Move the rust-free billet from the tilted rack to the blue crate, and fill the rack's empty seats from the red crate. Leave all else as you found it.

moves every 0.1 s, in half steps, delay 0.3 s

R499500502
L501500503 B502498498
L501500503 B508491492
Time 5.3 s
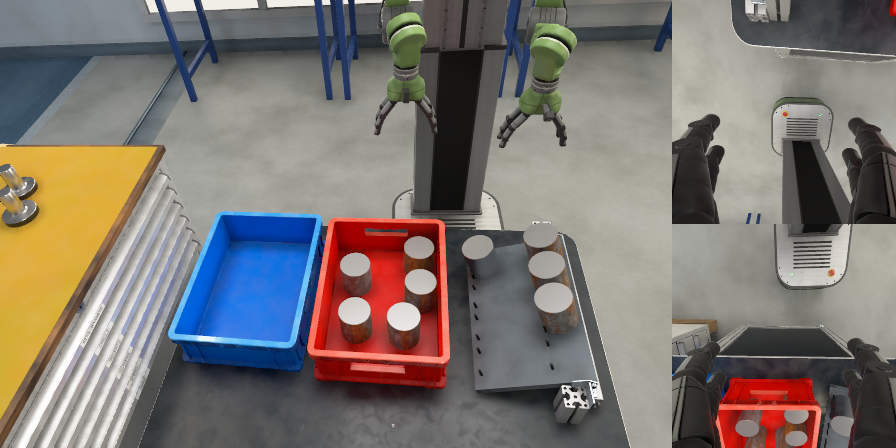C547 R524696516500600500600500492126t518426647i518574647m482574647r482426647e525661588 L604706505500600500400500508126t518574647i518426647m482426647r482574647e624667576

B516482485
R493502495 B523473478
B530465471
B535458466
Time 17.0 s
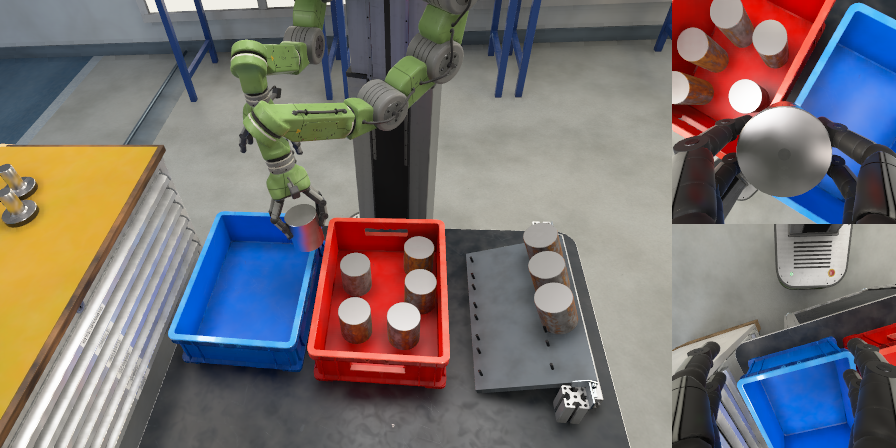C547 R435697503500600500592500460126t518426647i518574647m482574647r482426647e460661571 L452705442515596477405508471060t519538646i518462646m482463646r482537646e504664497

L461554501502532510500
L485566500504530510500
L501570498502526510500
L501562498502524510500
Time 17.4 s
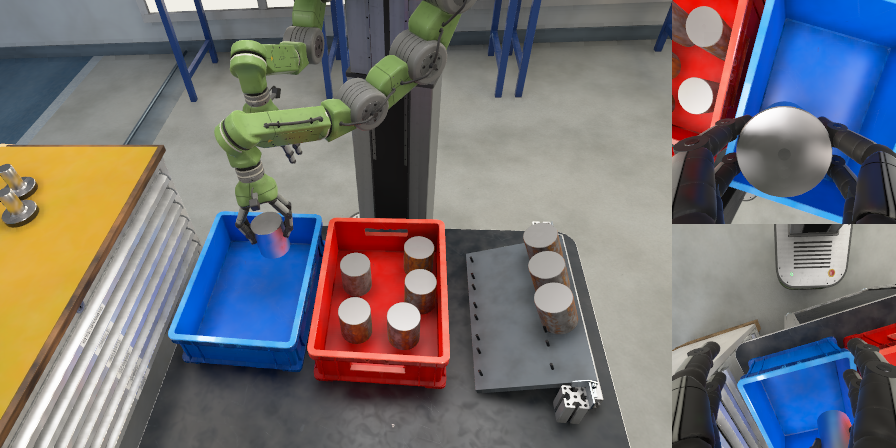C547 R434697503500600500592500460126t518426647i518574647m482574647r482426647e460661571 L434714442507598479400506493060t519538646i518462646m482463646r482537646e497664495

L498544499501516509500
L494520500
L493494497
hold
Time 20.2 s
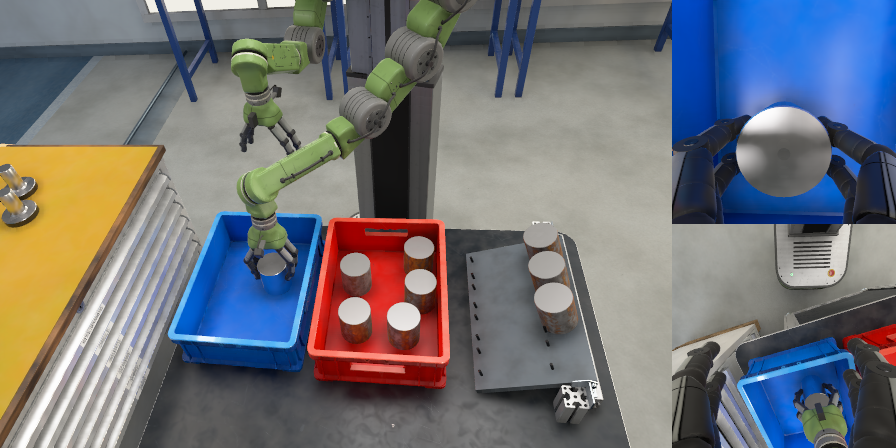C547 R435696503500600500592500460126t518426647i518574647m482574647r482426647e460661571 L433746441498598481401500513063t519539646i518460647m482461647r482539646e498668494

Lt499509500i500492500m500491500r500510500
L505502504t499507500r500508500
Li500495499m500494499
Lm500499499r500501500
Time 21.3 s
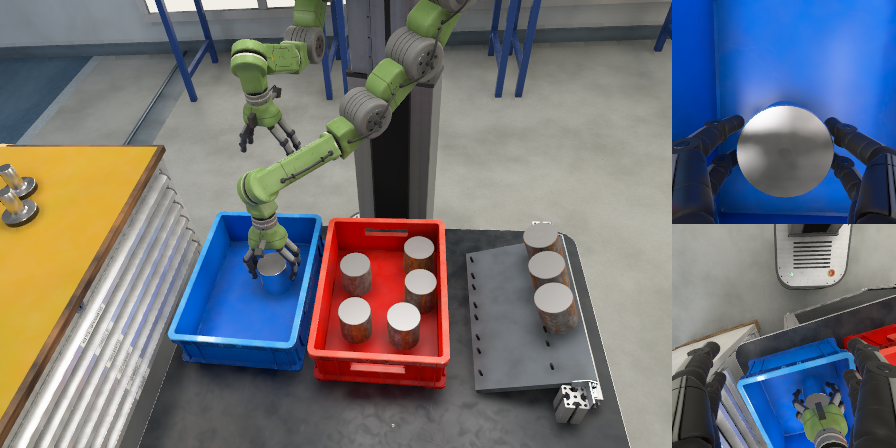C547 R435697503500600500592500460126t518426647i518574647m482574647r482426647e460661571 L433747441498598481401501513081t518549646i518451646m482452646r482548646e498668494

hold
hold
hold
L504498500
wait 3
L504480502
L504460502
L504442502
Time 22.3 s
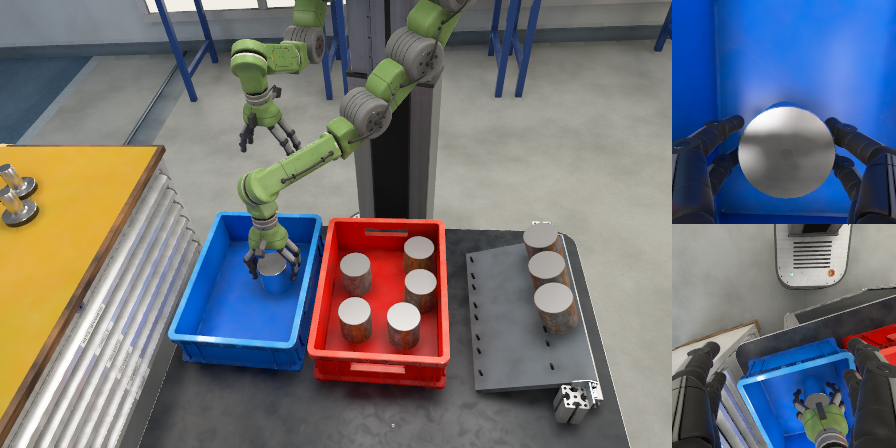C547 R435696503500600500592500460126t518426647i518574647m482574647r482426647e460661571 L433747441498598481401501513081t518549646i518451646m482452646r482548646e498668494

L504430500t500499500i500501500
L508414497
L513402495
L518398492
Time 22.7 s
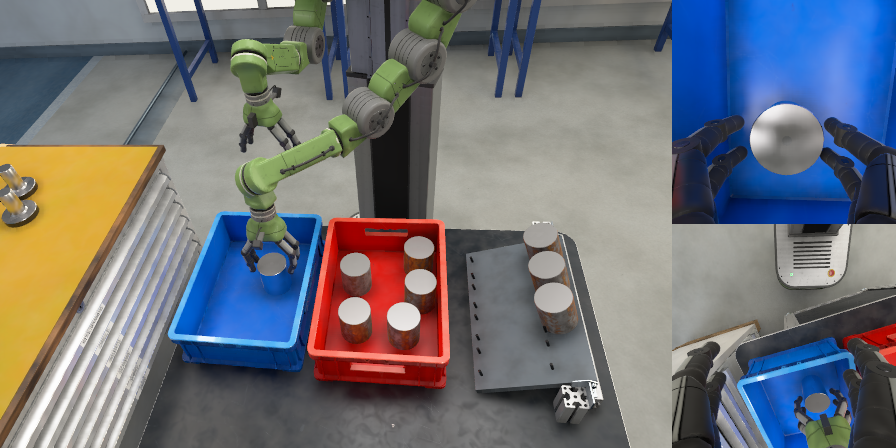C547 R435696503500600500592500460126t518426647i518574647m482574647r482426647e460661571 L434735441498598481401500513081t518548646i518451646m482452646r482548646e500669495

L526402489
L543414479
L561434469
L578464459500500500500
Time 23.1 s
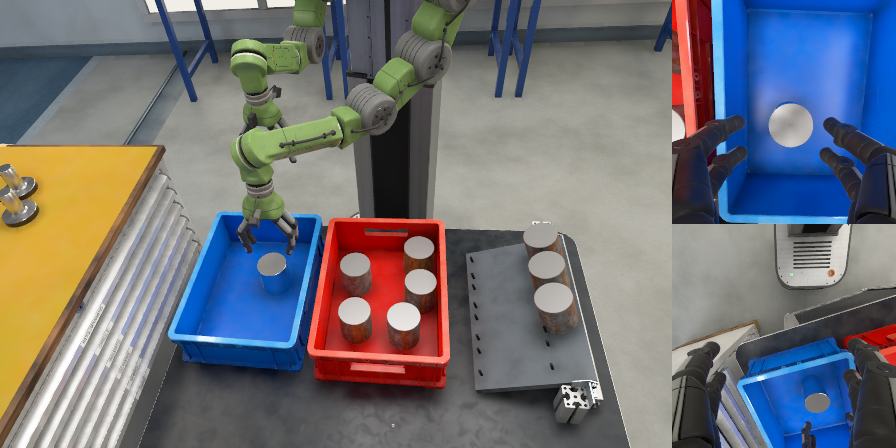C547 R435696503500600500592500460126t518426647i518574647m482574647r482426647e460661571 L437714439497598481401500513080t518548646i518452646m482452646r482548646e502666495

L589488453
L594498453
L594498453499500497500
L594498453
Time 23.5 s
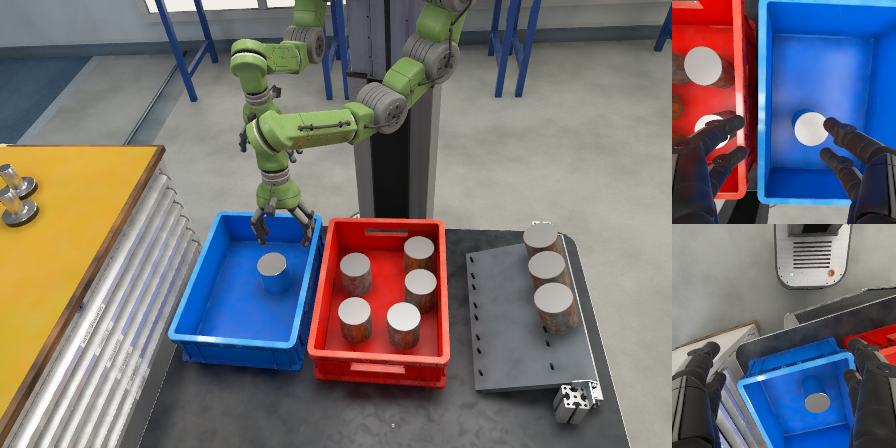C547 R435696503500600500592500460126t518426647i518574647m482574647r482426647e460661571 L452706431496598480401499513080t518548646i518452646m482452646r482548646e510666492

L592498452
L592500452
L591502454
L590510455
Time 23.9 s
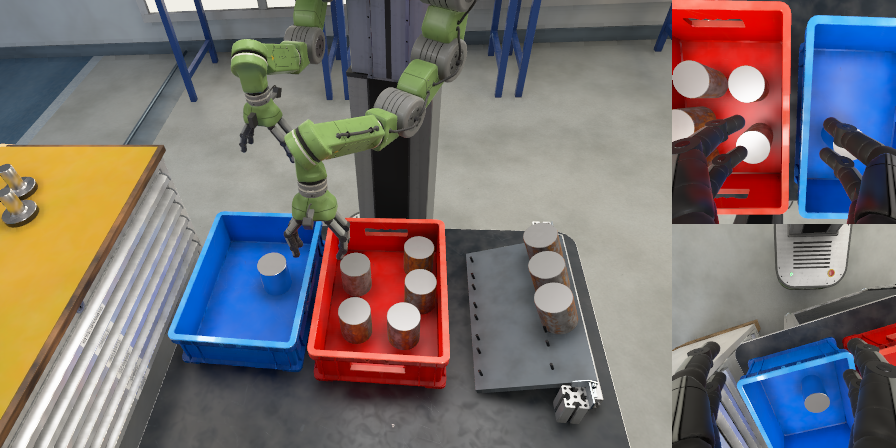C547 R435696503500600500592500460126t518426647i518574647m482574647r482426647e460661571 L472705420497598480401500513080t518548646i518452646m482452646r482548646e520668490

L588520455498498499500
L583536457
L577550461
L571556465
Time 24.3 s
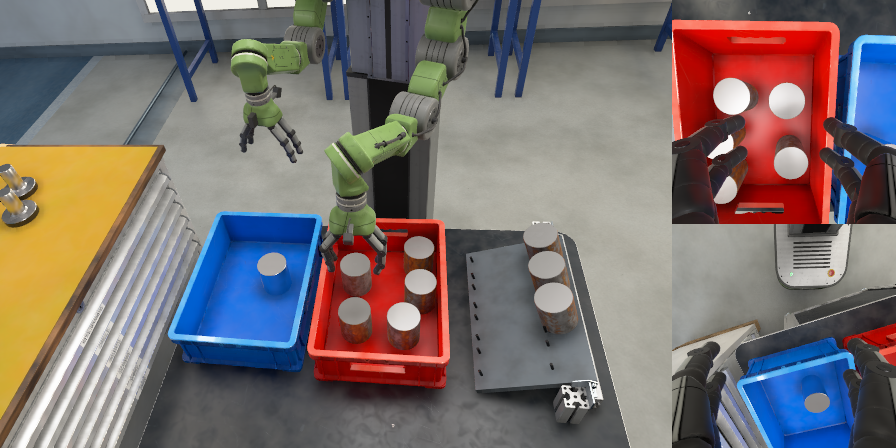C547 R435696503500600500592500460126t518426647i518574647m482574647r482426647e460661571 L492708409497598480401500513080t518548646i518452646m482452646r482548646e528669487

L565556469
L551546476
L535532484
L518516492
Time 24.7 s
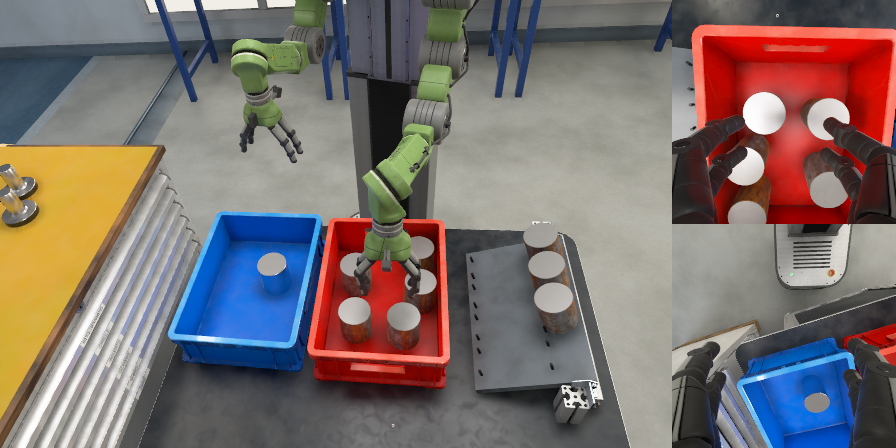C547 R435696503500600500592500460126t518426647i518574647m482574647r482426647e460661571 L507720401497598480401500513080t518548646i518452646m482452646r482548646e534673485

hold
hold
hold
hold
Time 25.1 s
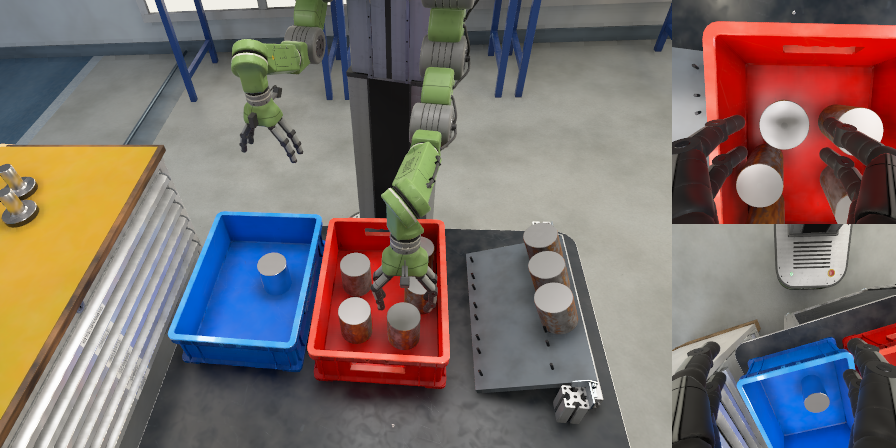C547 R435696503500600500592500460126t518426647i518574647m482574647r482426647e460661571 L512724398497598480401500513080t518548646i518452646m482452646r482548646e536674484

hold
L498500504
hold
L499498502
hold
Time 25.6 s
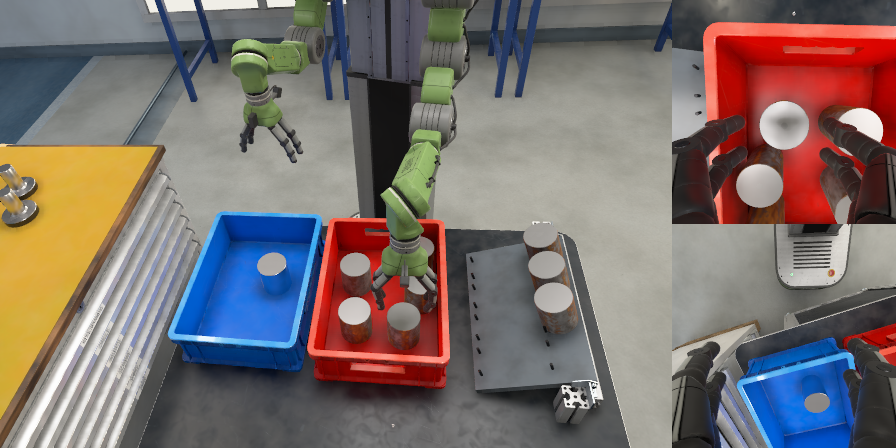C547 R435696503500600500592500460126t518426647i518574647m482574647r482426647e460661571 L512724399498598479401500512080t518548646i518452646m482452646r482548646e536674485

hold
L500516500
L501534498
L501550498
L499556497
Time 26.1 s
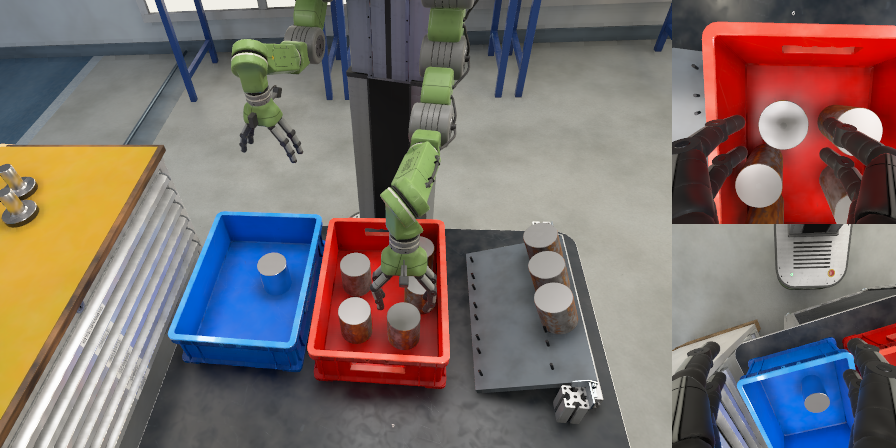C547 R435696503500600500592500460126t518426647i518574647m482574647r482426647e460661571 L511726398498598479401500513080t518548646i518452646m482452646r482548646e535674484

L499556502
L499550502t500498500i500504500m500504500r500497500
L501540503t500496500i500506500m500506500r500495500
L501530503r500495500
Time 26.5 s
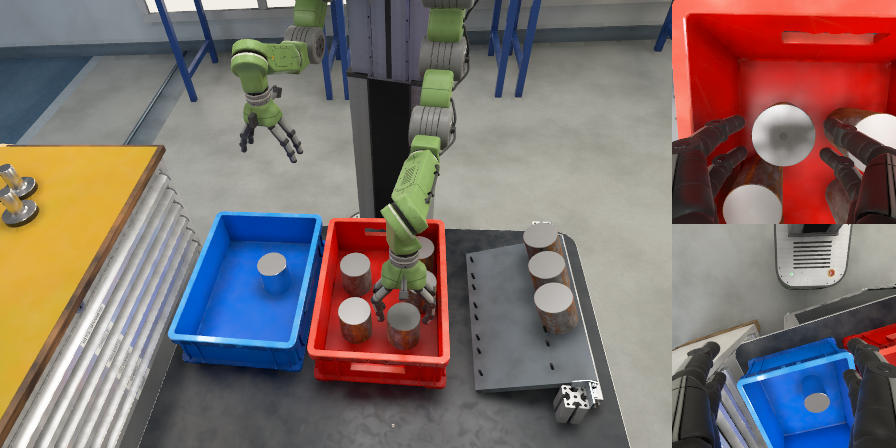C547 R435696503500600500592500460126t518426647i518574647m482574647r482426647e460661571 L511737398498598480401500512080t518548646i518452646m482452646r482548646e535676484

L501516503t500496500i500506500m500506500r500495500
Lt500496500i500505500m500505500r500495500
Lt500495500i500505500m500505500r500495500
Lt500495500i500500501m500500501r500495500
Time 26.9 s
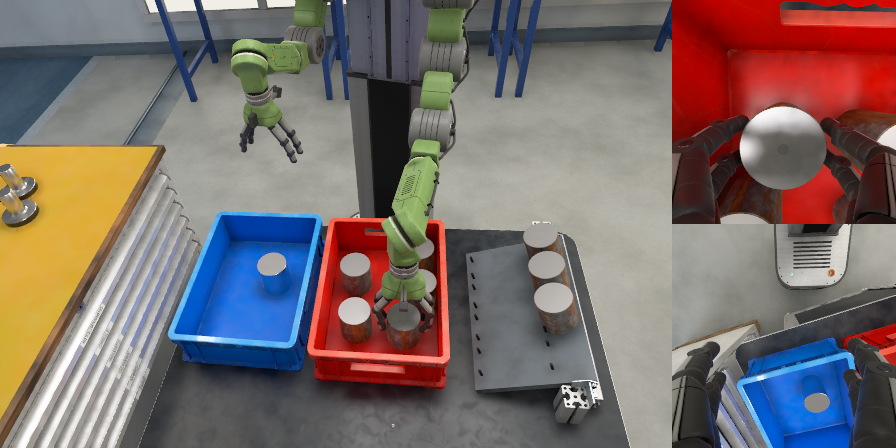C547 R435696503500600500592500460126t518426647i518574647m482574647r482426647e460661571 L511745398498598480401500512070t518544646i518458646m482458646r482543646e535677484

Lt500495500r500495500
Lt500493499i500512499m500512499r500489499
Lt500479496i500534492m500534492r500470493
Lt500467490i500551480m500551480r500453482
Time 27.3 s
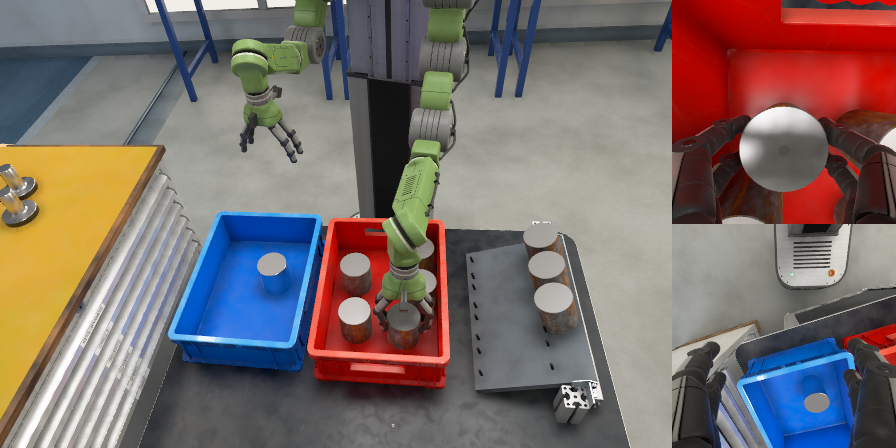C547 R435696503500600500592500460126t518426647i518574647m482574647r482426647e460661571 L511744398497598479401500513065t518540646i518458647m482458647r482540647e535677484

Lt500463488i500553477m500553477r500449478
L499498502
hold
hold
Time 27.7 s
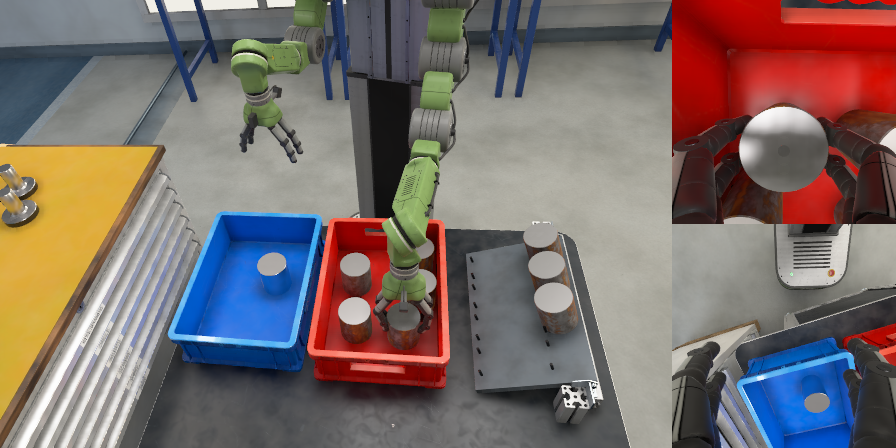C547 R435696503500600500592500460126t518426647i518574647m482574647r482426647e460661571 L511745398497598480401500513059t519538646i518462646m482462646r482538646e536677484

L499484502
L499466502
L500436500
L499400497
L498368495494500500500
L496338500494500498500
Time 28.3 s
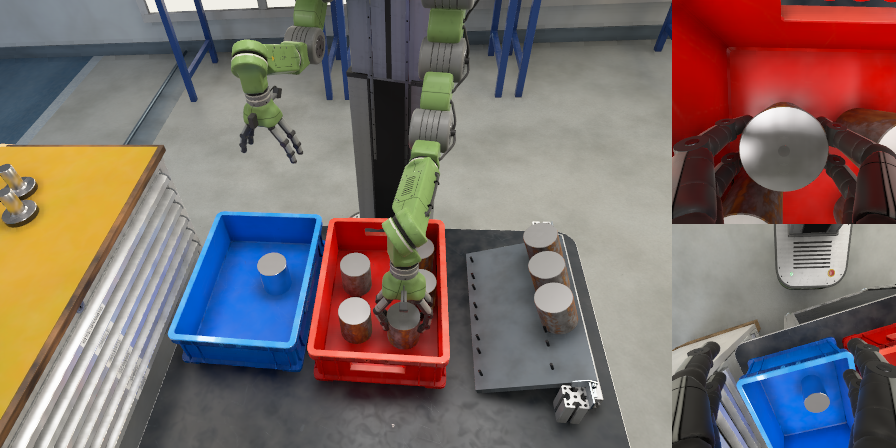C547 R435697502500600500592500460126t518426647i518574647m482574647r482426647e460661571 L512744399498598482401500513059t519538646i518462647m482462646r482537646e536677485

L495338502496500494500
L498350495495500491500
L517378485496500488500
L540394471496500488500
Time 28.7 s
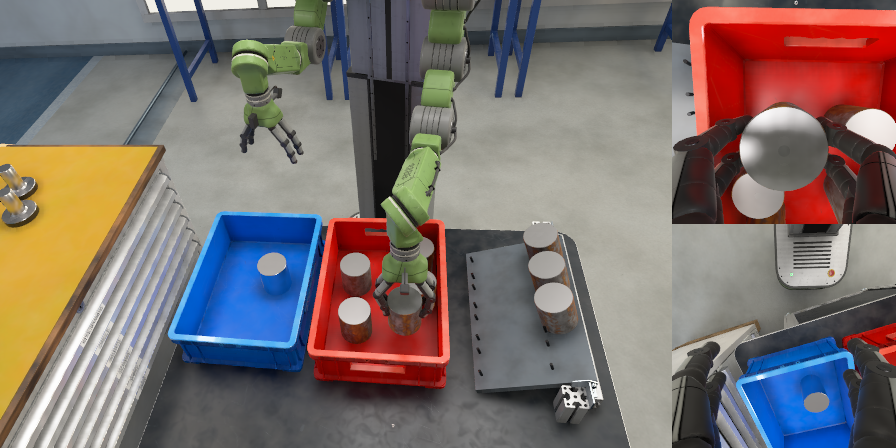C547 R435696503500600500592500460126t518426647i518574647m482574647r482426647e460661571 L512721399499598481401501513059t519538646i518462647m482462646r482537646e535672484

L566424456496500488500
L583458452496500490500
L592478452496500490500
L592480452496500490500
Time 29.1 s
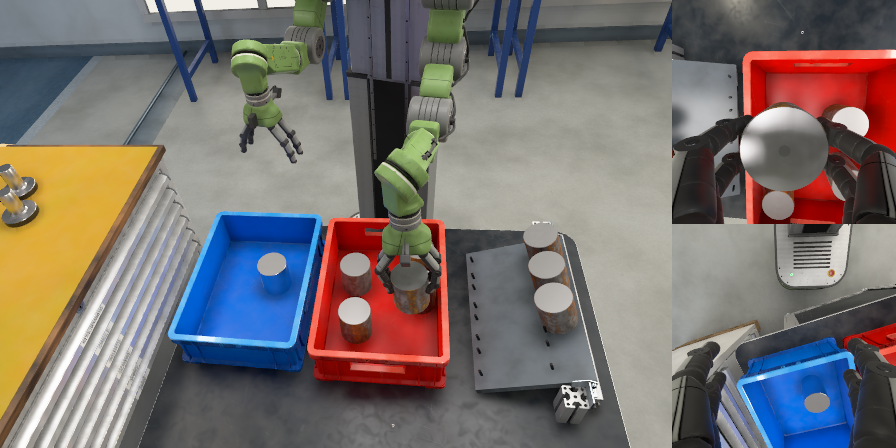C547 R435697503500600500592500460126t518426647i518574647m482574647r482426647e460661571 L518703395507598480401510513059t519538646i518462647m482463646r482538646e535663478

L588480450494500489500
L581490456494500489500
L566516467495500487500
L546540478495500487500
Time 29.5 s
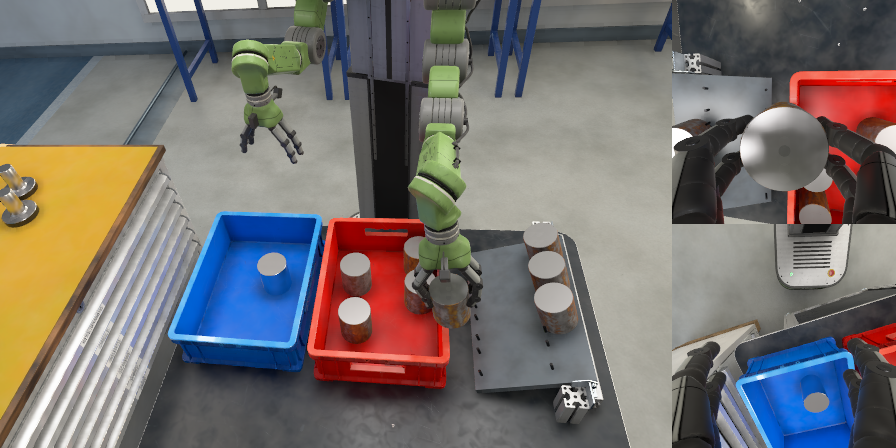C547 R436696502500600500592500460126t518426647i518574647m482574647r482426647e460661571 L538704383514597480402517513059t519538646i518462647m482463646r482538646e541660470

L525558491495500487500
L514556497494500489500
L507540499
L503518499
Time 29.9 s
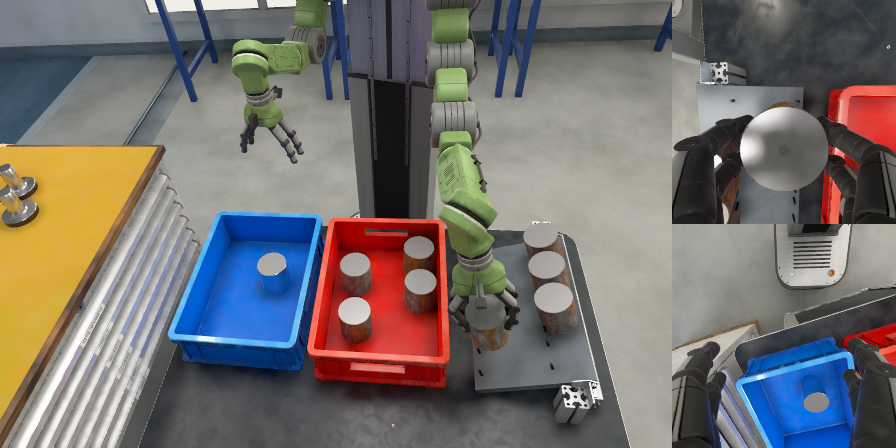C547 R436696502500600500592500460126t518426647i518574647m482574647r482426647e460661571 L551717377522596480404524513059t519538646i518463647m482463646r482538646e543662467

L499488497
L498472499
hold
hold
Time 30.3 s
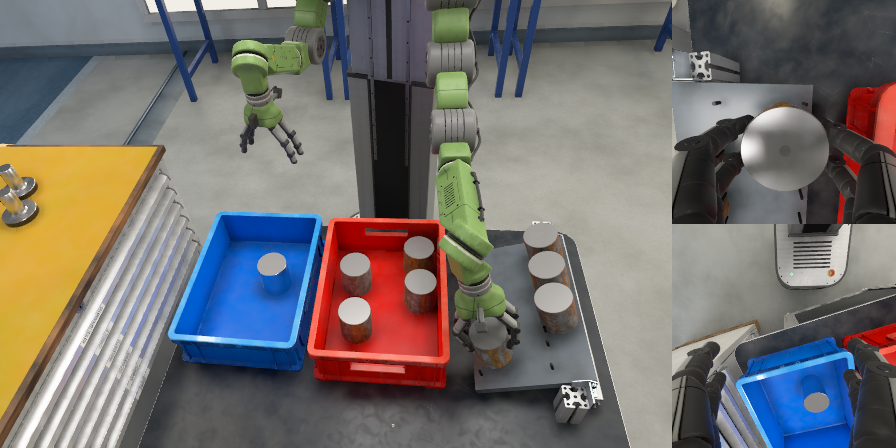C547 R435696502500600500592500460126t518426647i518574647m482574647r482426647e460661571 L553731376525595480405528512059t519538646i518463647m482463646r482538647e544665467

L499488502
L502500501497500497500
L499504502
L494498504
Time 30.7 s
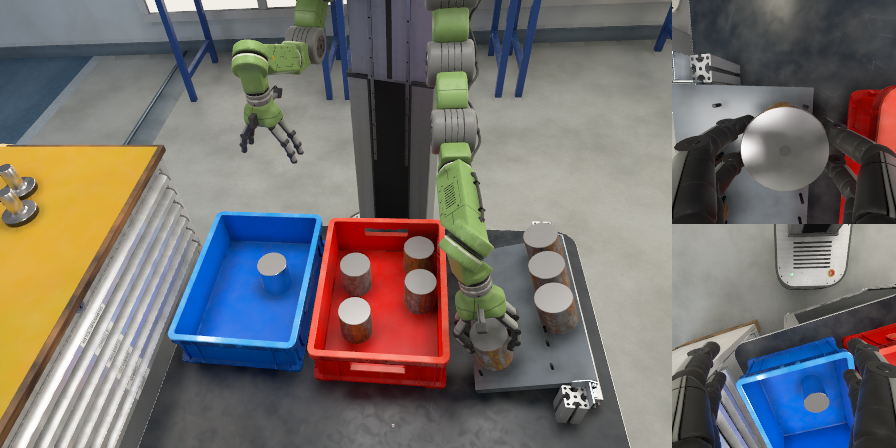C547 R435696503500600500592500460126t518426647i518574647m482574647r482426647e460661571 L554730376525594479405528512059t519538646i518463647m482463646r482538647e544665467

L490490504
L490490509
L492490508
L493490506
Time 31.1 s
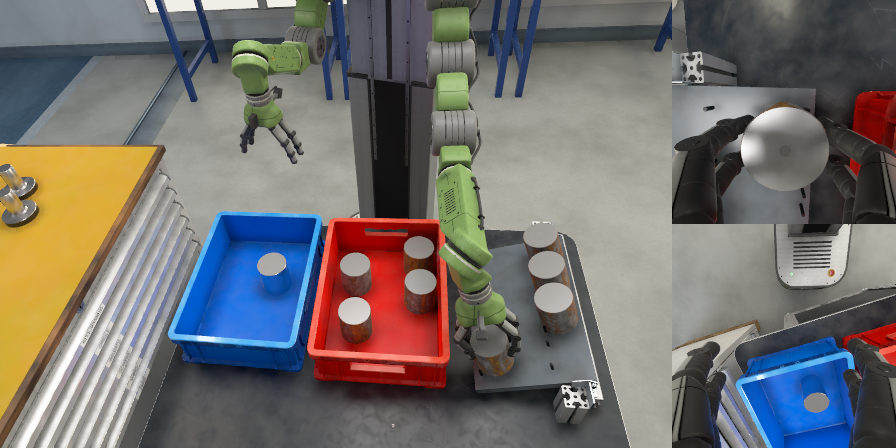C547 R436696502500600500592500460126t518426647i518574647m482574647r482426647e460661571 L554736375526594478405529512059t519538646i518463647m482463646r482538647e543665466

hold
hold
hold
L498496504t500480496i500528493m500528493r500471493
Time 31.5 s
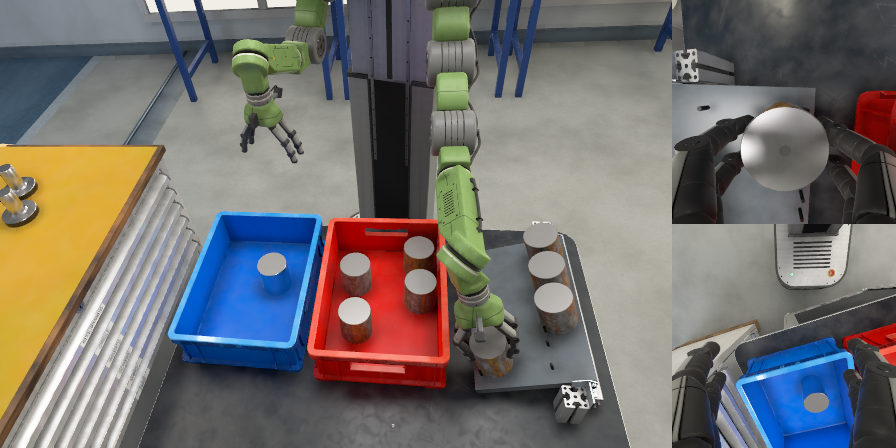C547 R436696503500600500592500460126t518426647i518574647m482574647r482426647e460661571 L554737375527594478405530512059t519538646i518463647m482463646r482538647e543665466

L501496503t500501500i500501500m500501500r500500501
L502494505i500499500m500499500r500501500
Lt500501500i500498500m500498500
Li500497500m500498500r500498499
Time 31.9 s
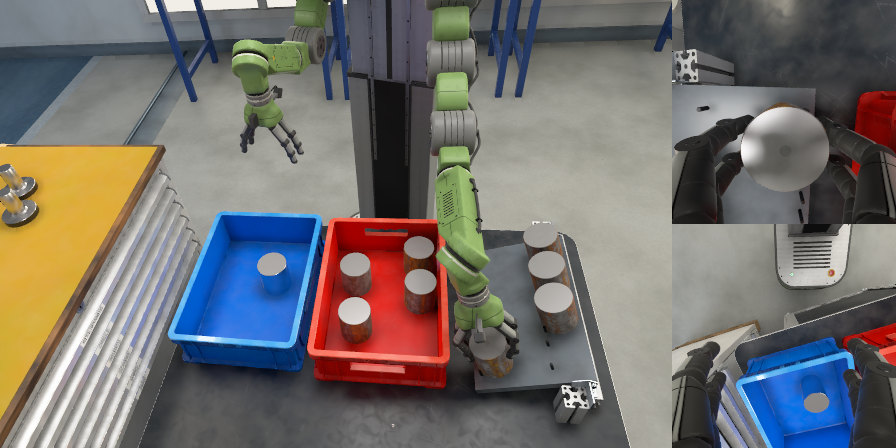C547 R435696503500600500592500460126t518426647i518574647m482574647r482426647e460661571 L554738375527594478405530512060t519539647i518463647m482463646r482539647e543665465

Lt500501500i500496500m500498500r500497500
Lt500507500i500491500m500490500r500503500
Lt499510500i500490500r500504500
Lt499508500
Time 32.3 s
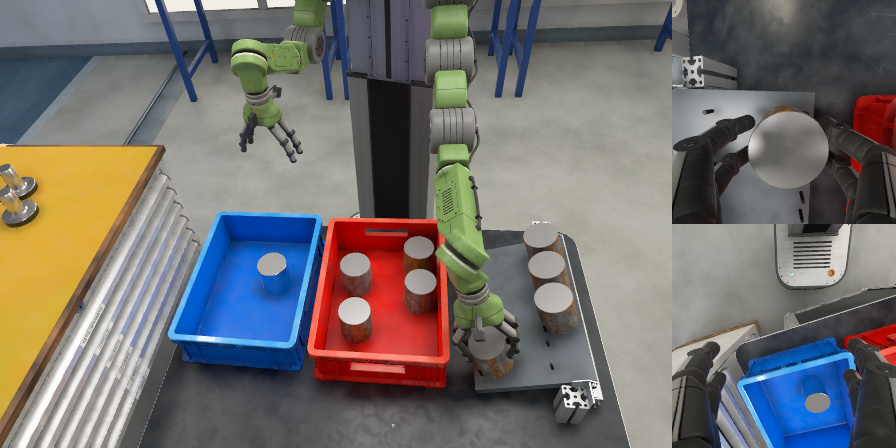C547 R435697503500600500592500460126t518426647i518574647m482574647r482426647e460661571 L554735374527593476405530512064t519542647i518461647m482461647r482546647e543664465

Lt499502500
hold
Lt500498500r500499500
hold
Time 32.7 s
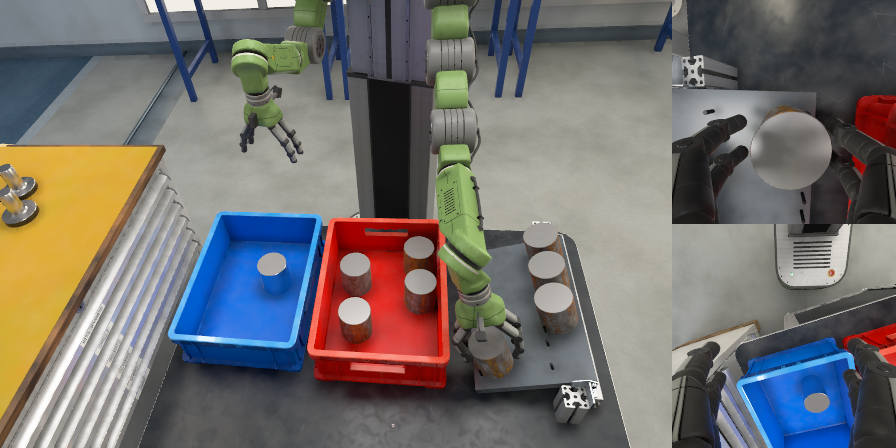C547 R435696503500600500592500460126t518426647i518574647m482574647r482426647e460661571 L554736374526594477405530512083t518551647i518452647m482452647r482550647e544665465

hold
L500500506
L500500506
hold
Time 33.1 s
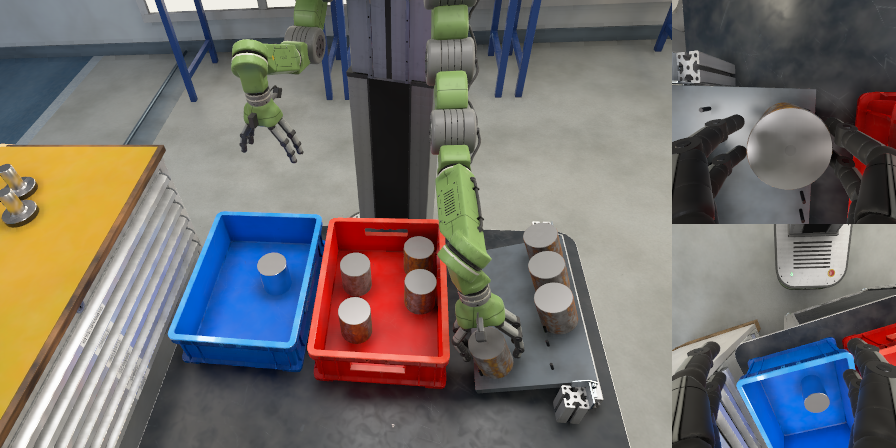C547 R435696503500600500592500460126t518426647i518574647m482574647r482426647e460661571 L554737375526594477405529512082t518549647i518451647m482451647r482549647e544665465

L498498504
hold
hold
L494480504
L487458505i500501500m500501500
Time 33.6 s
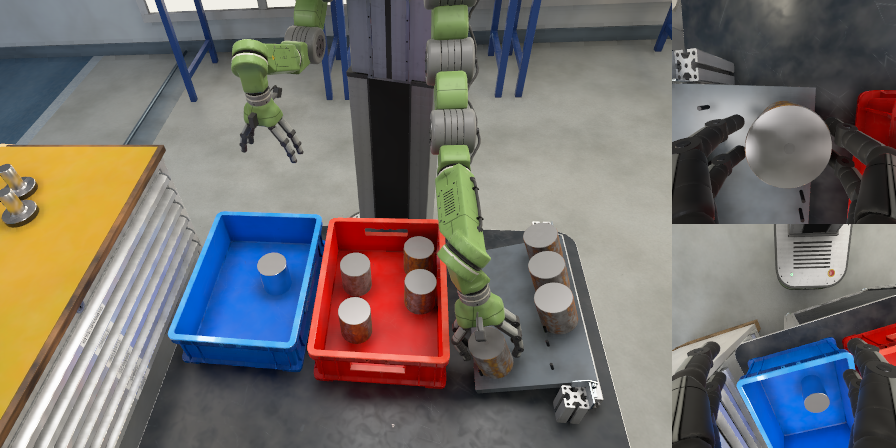C547 R435696503500600500592500460126t518426647i518574647m482574647r482426647e460661571 L554737376526594478405529512082t518549647i518451647m482451647r482549647e543665466

L480438507502504501500t500496500i500506500m500507500r500494500
L469430511504508502500t500499500i500501500m500501500r500499500
L451426519507518503500t500496500i500506500m500506500r500494500
L435434527513528505500t500501500i500498500m500497500r500502500
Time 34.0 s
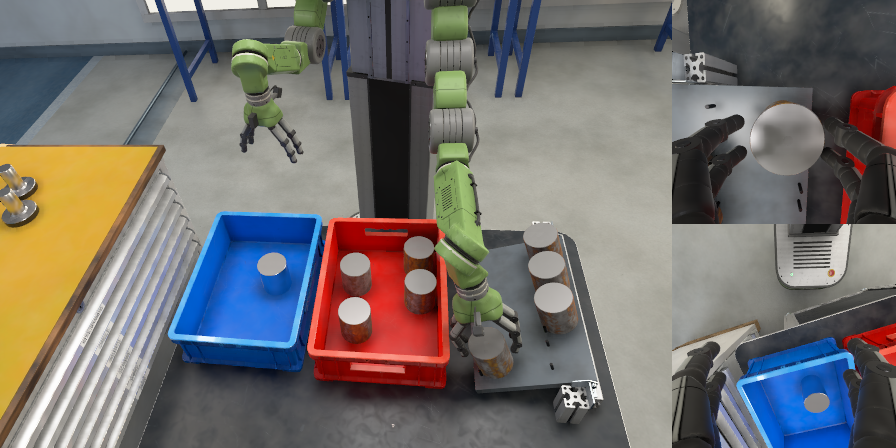C547 R435696503500600500592500460126t518426647i518574647m482574647r482426647e460661571 L552730376526594478405529513080t518549647i518452647m482452647r482548647e543665467

L416458534514530508500
L405482540514528508500
L400496543515530506500
L398498542515530506500
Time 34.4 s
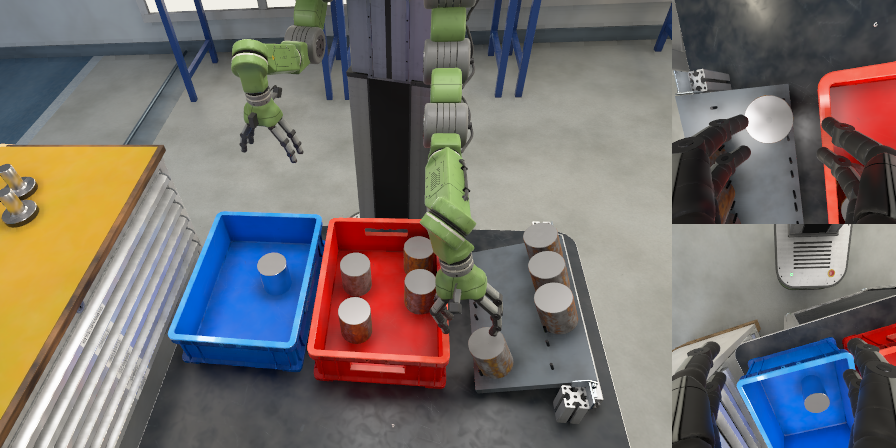C547 R435696503500600500592500460126t518426647i518574647m482574647r482426647e460661571 L538717381518596480408524531077t518547647i518454647m482454647r482546647e539663470

L398498542514530508500
L400498543512528507500
L402500543512528507500
L402506541514530508500
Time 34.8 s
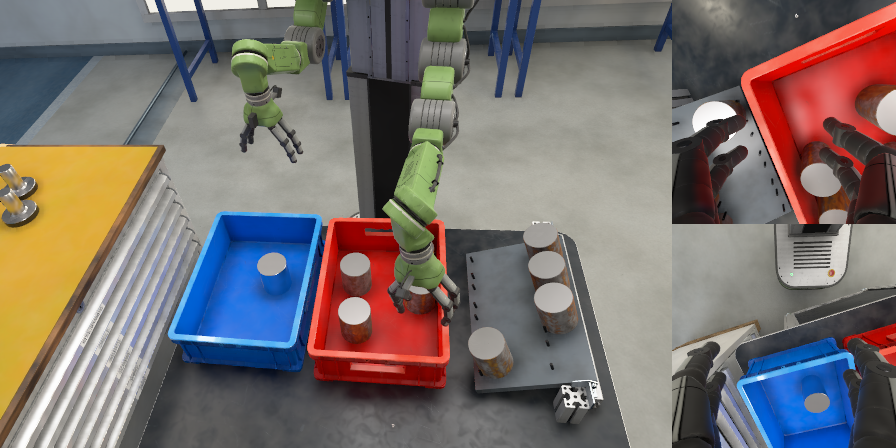C547 R435696503500600500592500460126t518426647i518574647m482574647r482426647e460661571 L516717391510599487417516553079t518548647i518453647m482452647r482548647e532662473

L406516539514530508500
L414528535512528507500
L435530527508522506500
L455524520507514505500
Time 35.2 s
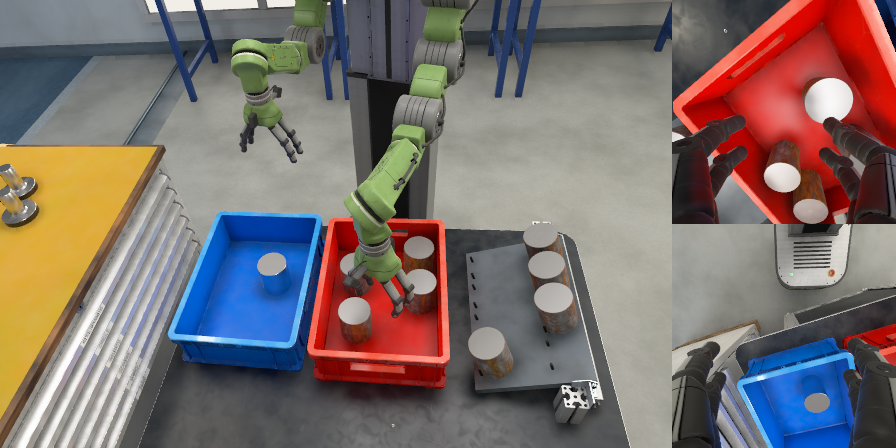C547 R435696503500600500592500460126t518426647i518574647m482574647r482426647e460661571 L495719400504600495430506571079t518548647i518453647m482452647r482548647e524660473

L478512510502508505500
L496504505
hold
hold
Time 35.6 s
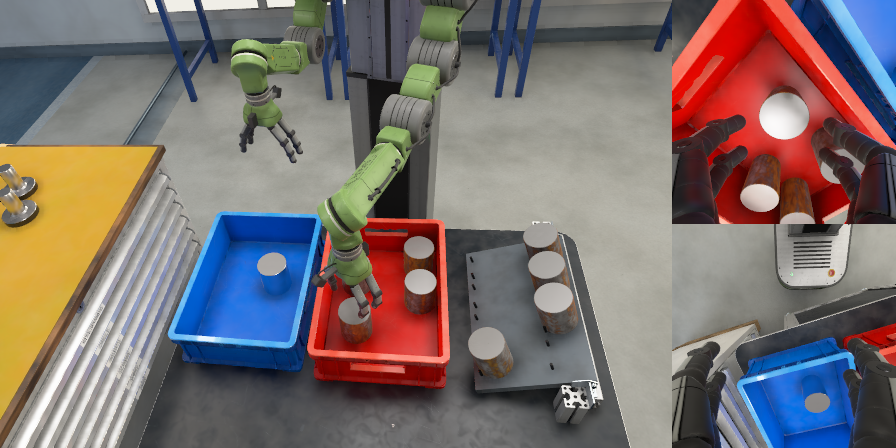C547 R435696503500600500592500460126t518426647i518574647m482574647r482426647e460661571 L484724404500600500439500579079t518548647i518453647m482452647r482548647e520660473

hold
hold
L502498501
L503496499
L503496499
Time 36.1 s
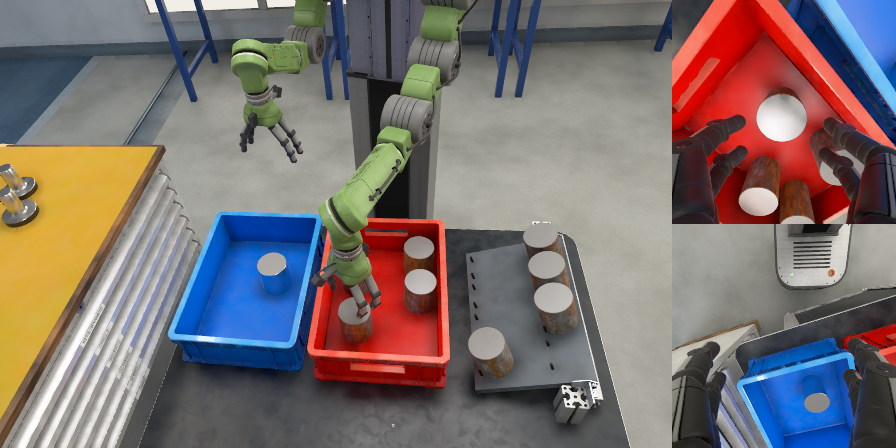C547 R435696503500600500592500460126t518426647i518574647m482574647r482426647e460661571 L484724404500600499439500579079t518548647i518453647m482452647r482548647e520660473

hold
hold
L500514500
L499532497
L501548498
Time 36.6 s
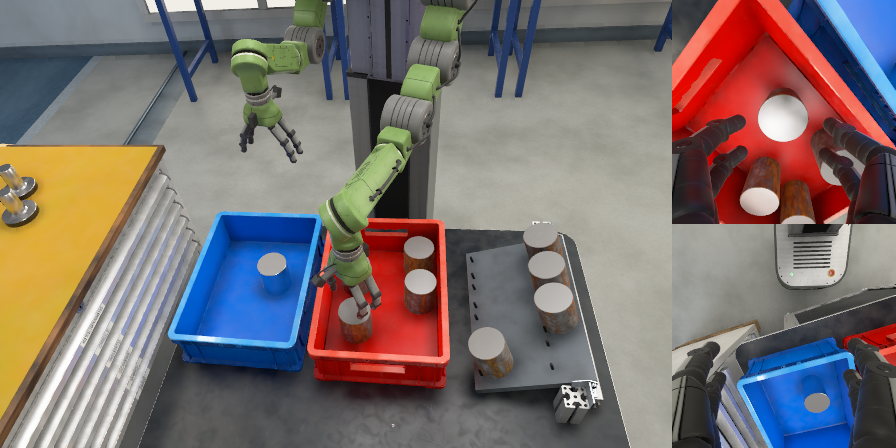C547 R435696503500600500592500460126t518426647i518574647m482574647r482426647e460661571 L484724403500600499439500579079t518548647i518453647m482452647r482548647e520660472

L500556500500500500500
L502556501
L501548503t500497500i500503500m500503500r500498500
L501538503t500495500i500505500m500505500r500496500
